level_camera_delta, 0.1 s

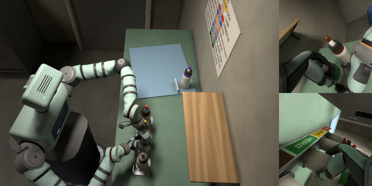R 24 1210 453, 85 53 -6, 7 0 100, 50, tips 12 8 105, 17 70 105, 3 71 105. L 26 1129 453, -1 100 0, -73 -1 69, 49, tips 13 -8 105, 20 -70 106, 6 -71 106. Base. Camera 1306, 0 83 55, 100 0 0

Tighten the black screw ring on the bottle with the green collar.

R500500500500500500485t502535491i499476496m501487497 L500499499500447499501t500500500i500500500m500500500 B500500500
